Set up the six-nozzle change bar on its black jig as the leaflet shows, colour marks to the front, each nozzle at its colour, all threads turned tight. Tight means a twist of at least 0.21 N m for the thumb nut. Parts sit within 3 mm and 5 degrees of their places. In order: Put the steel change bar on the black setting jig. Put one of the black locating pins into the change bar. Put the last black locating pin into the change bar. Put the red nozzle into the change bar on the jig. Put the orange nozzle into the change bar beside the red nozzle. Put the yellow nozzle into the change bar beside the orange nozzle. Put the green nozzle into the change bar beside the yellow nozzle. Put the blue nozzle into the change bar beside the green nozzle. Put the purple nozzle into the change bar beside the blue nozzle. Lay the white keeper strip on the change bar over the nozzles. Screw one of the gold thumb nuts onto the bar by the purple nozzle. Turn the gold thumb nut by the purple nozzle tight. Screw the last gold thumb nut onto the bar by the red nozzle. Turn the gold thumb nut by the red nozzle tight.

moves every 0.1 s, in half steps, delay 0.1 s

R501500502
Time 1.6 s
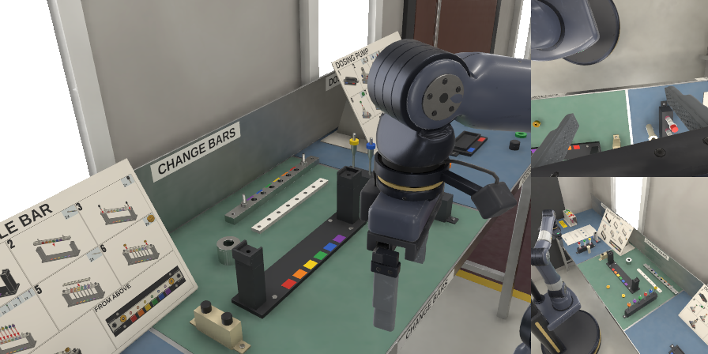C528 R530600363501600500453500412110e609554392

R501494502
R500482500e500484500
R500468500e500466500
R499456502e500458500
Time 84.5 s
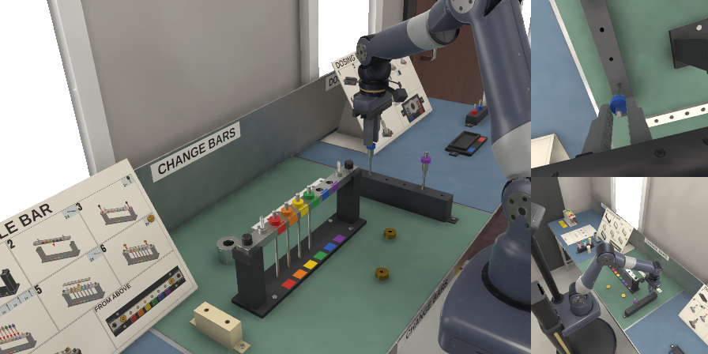C528 R556642550500600500438500422012e589543482

hold
hold
hold
R501482498
R501462498
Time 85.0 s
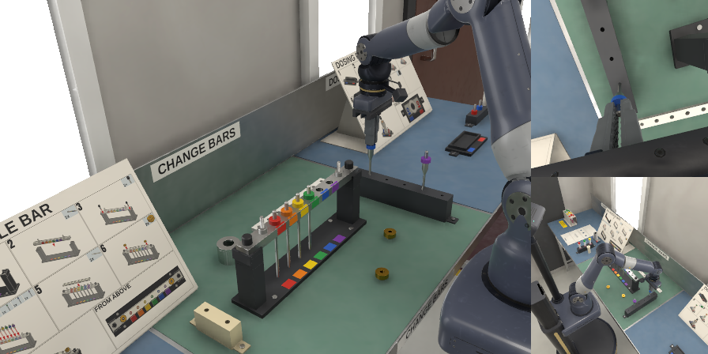C528 R556642550500600500438500422007e589543482

R501432498
R499402496
R494384486
R485378473
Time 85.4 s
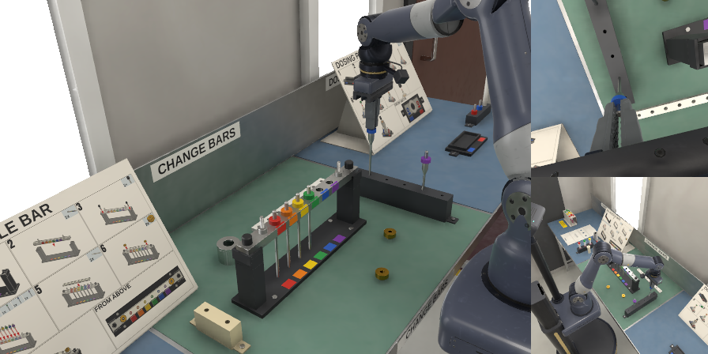C528 R556625549500600500438500422007e591538475

R469392451
R455410428
R443426412
R436440406
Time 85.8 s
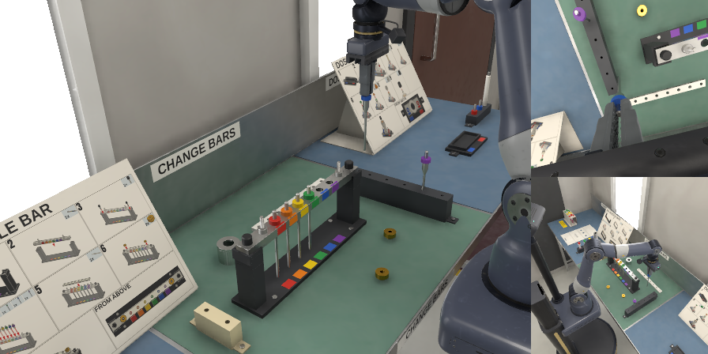C528 R549605539500600500438500422007e593535467

R432448398
R432456398
R431466396
R431478396
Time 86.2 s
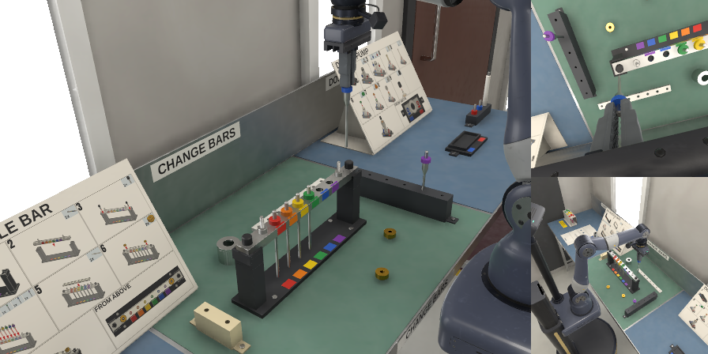C528 R535593518500600501438501422007e593532456

R438504408
R450530424
R470544453
R487546480
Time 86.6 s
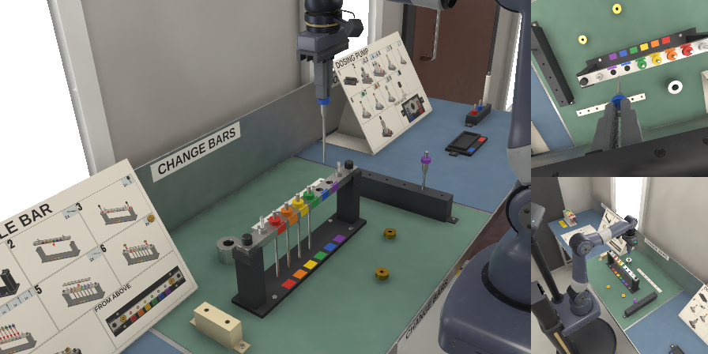C528 R521593497501600501438501422007e592531450

R497534497
R500520500
hold
hold
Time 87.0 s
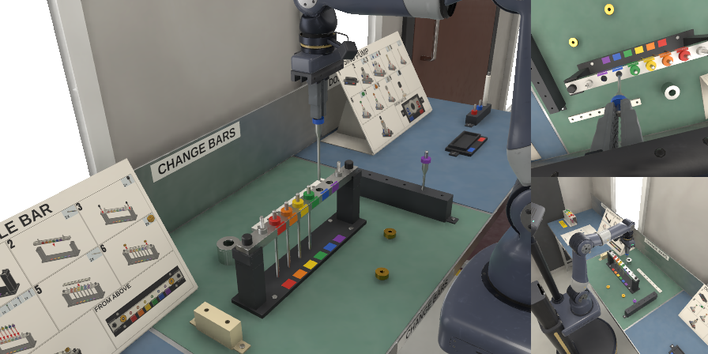C528 R519601495500600500438500422007e591531450

hold
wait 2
R503498503
hold
hold
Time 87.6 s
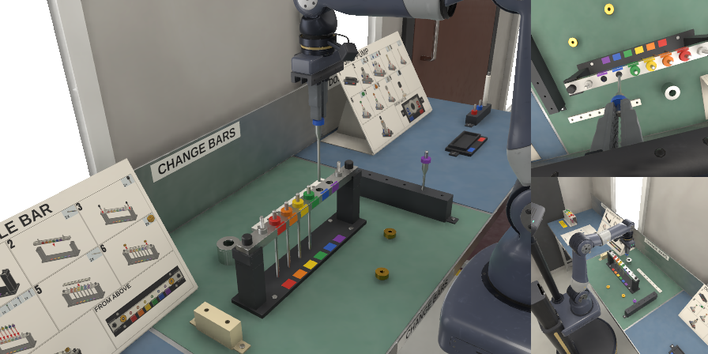C528 R519601495500600500438500422007e591531450

hold
R502512499
R502526499
R502536501
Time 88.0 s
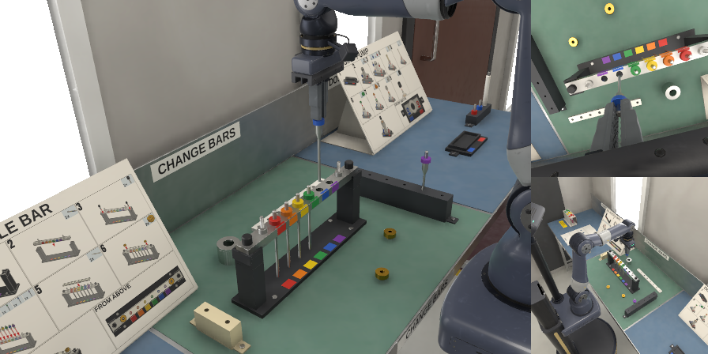C528 R520602495500600500438500422007e591531450

R502544501
R500556500
R500566500
R502574501
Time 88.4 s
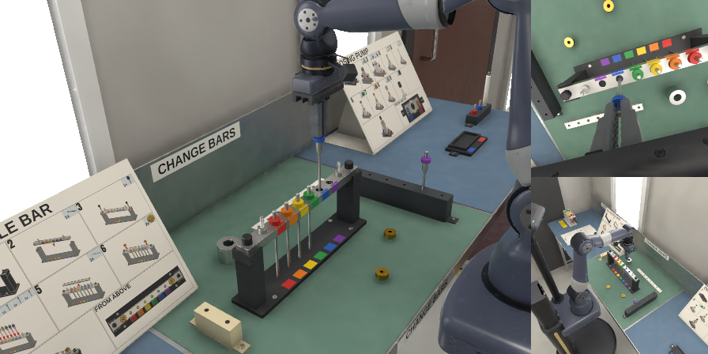C528 R519614495500600500438500422007e588532452

R502576501
R500574500
R500570500
R502558501
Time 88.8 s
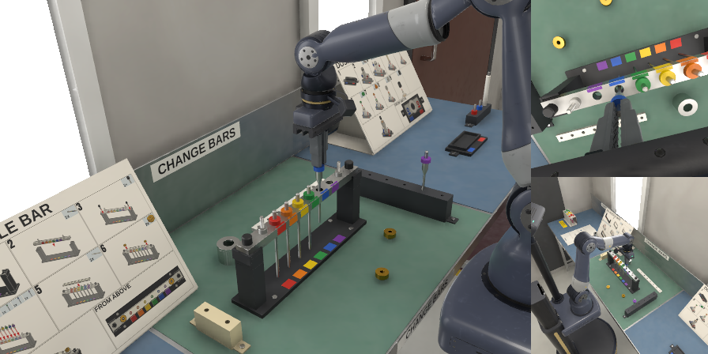C528 R519629495500600500438500422007e584534454

R502538501
R502522501
R502510501
hold
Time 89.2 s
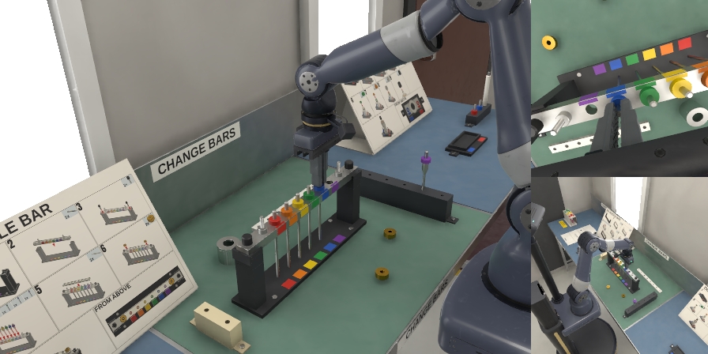C528 R520639495500600500438500422007e581535457

hold
R502498501
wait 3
R500500500500500500517
hold
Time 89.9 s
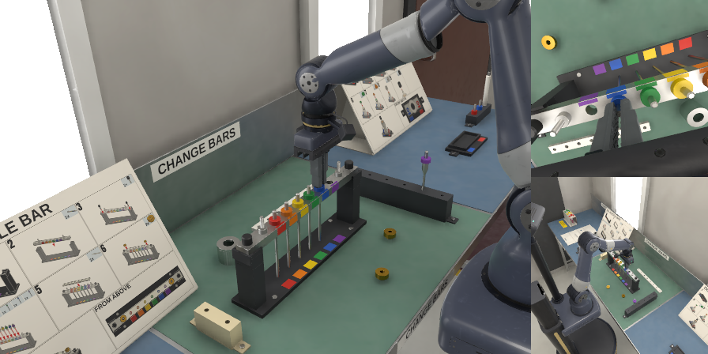C528 R520639495500600500438500422007e581535457

hold
hold
hold
hold
R502482499
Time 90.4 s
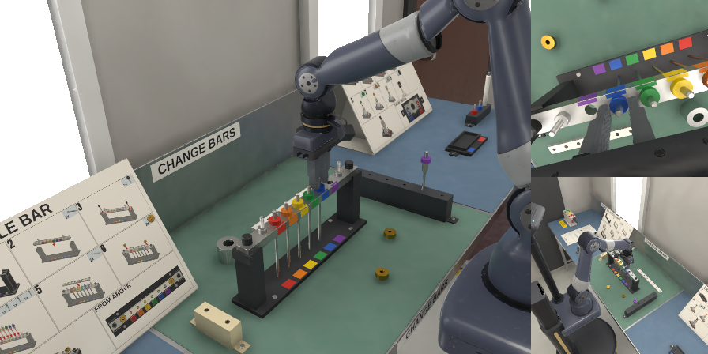C528 R519639495500600500438500422024e580535457

R506464500
R519446508
R537438517
R569450533
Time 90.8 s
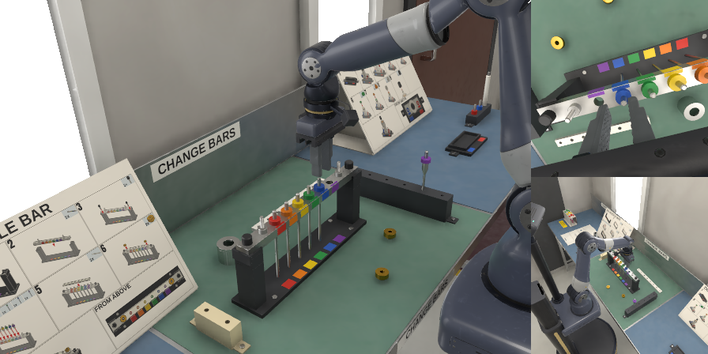C528 R523628497500600500438500422024e587533454

R596472548500500500503
R611492554
R613504555
R613508555
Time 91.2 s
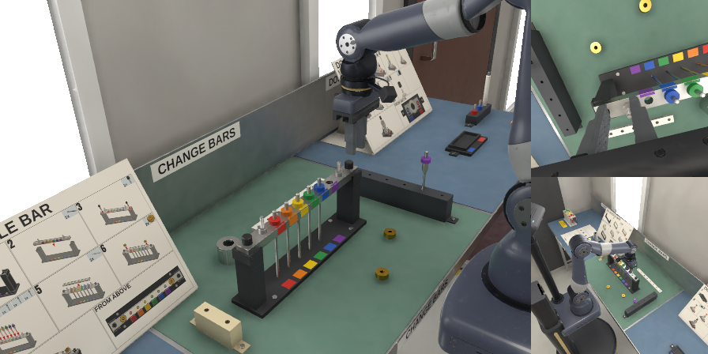C528 R543625506499600500438500422027e596531452

R615510555
R615512555
R611512554
R600518549
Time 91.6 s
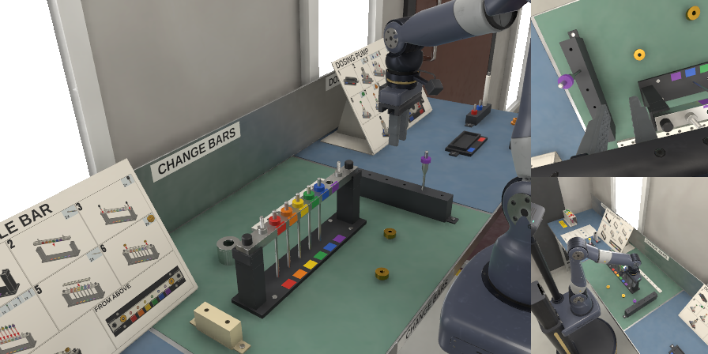C528 R568627518499600500438499422027e602530451

R586524542
R562528531
R534528519
R514522508
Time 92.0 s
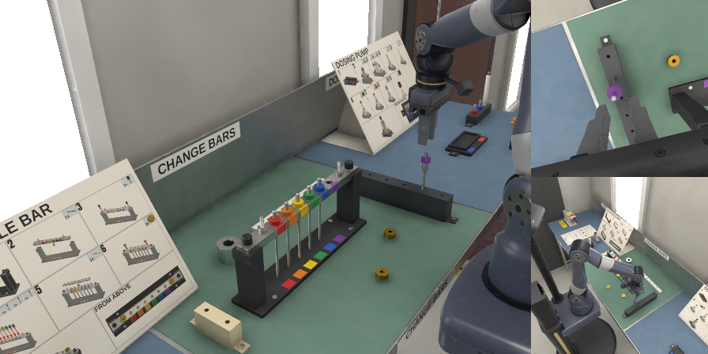C528 R584632526499600500438499422027e604531456

R504514501
hold
R500502500
hold
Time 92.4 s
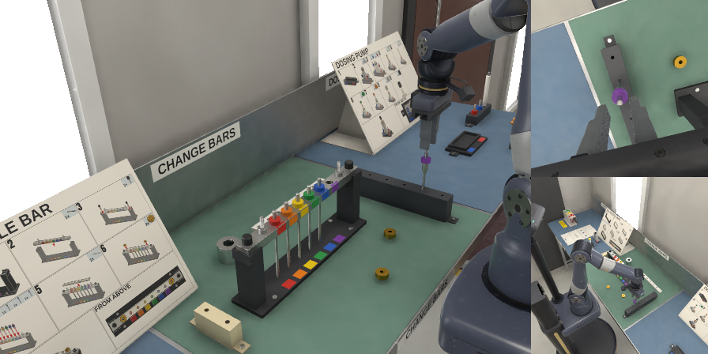C528 R585635527500600500438500422027e604531458

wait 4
R499500498
hold
hold
hold
R499512502500500500493
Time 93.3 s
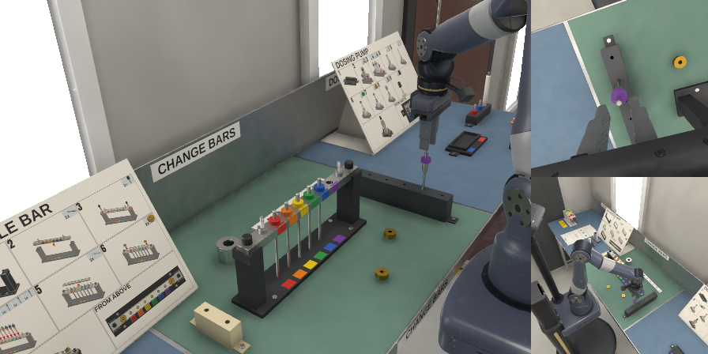C528 R584635527500600500438500422027e604531458

R501522502
R501528502
R500528500
R500520500
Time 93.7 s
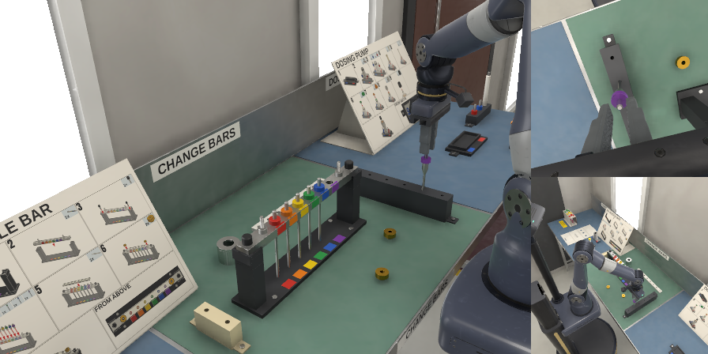C528 R584639527500600500438500422020e603532460

R501510498
hold
R500500500
R500500500500500500480
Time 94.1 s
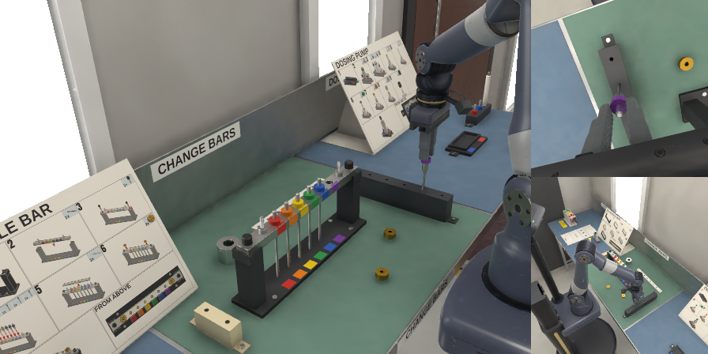C528 R584642527500600500438500422020e603532462

hold
hold
hold
hold
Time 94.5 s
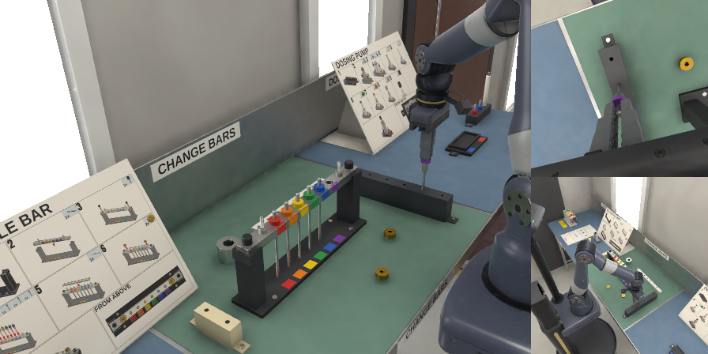C528 R584642527500600500438500422007e603532462

hold
R500484500
R500464500
R500432500
R499408498
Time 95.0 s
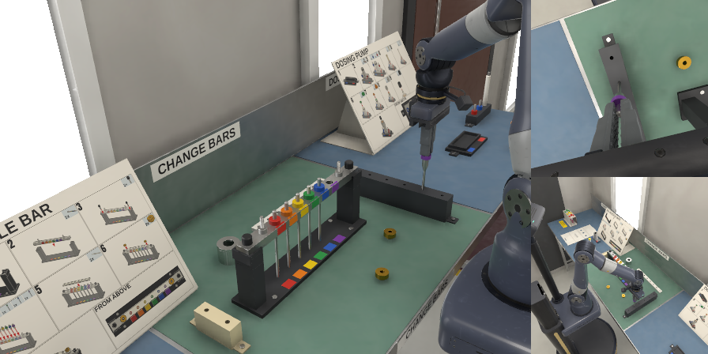C528 R584639527500600500438500422007e603532460

R488394492
R472394488
R444402477
R419416465
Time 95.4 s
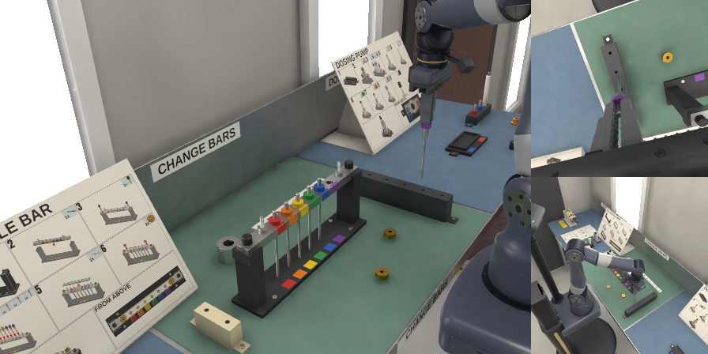C528 R580614525500600500438500422007e606529448

R400432458
R396444456
R394448456
R390450455
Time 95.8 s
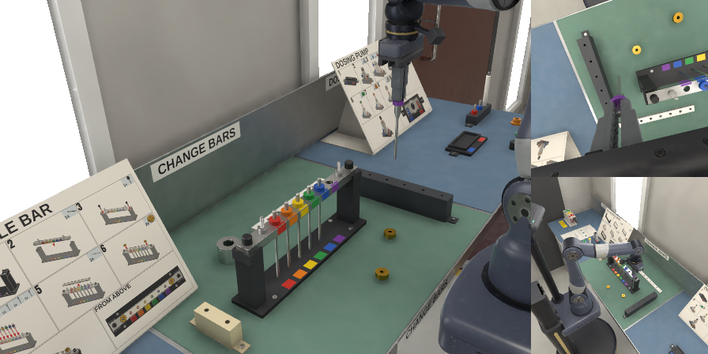C528 R561601517500600500438501422007e605529446

R390458455
R390470455
R403498461
R422524468
